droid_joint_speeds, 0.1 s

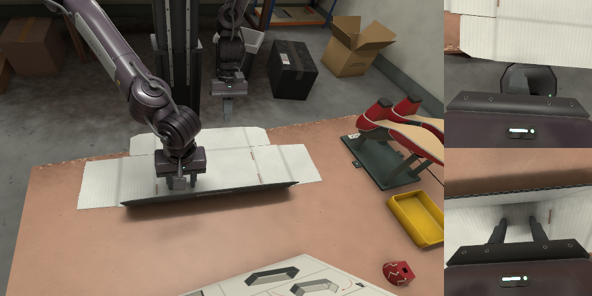R joints 0 5 -30 72 -12 -69 47, 367 -75 14, 0 0 -100, -10 -99 0, 45. L joints -46 13 -32 96 26 -25 6, 162 113 20, 41 -4 -91, -11 -99 0, 0. Torso joints 946. Base. Camera 685 -122 559, -58 26 -77, 28 95 11

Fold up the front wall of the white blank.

[0.00, 0.00, 0.00, 0.00, 0.00, 0.00, 0.00, 0.59, 0.00, -0.01, 0.00, -0.03, 0.00, 0.02, 0.01, 1.00, -0.001, 0.000, 0.000, 0.00]
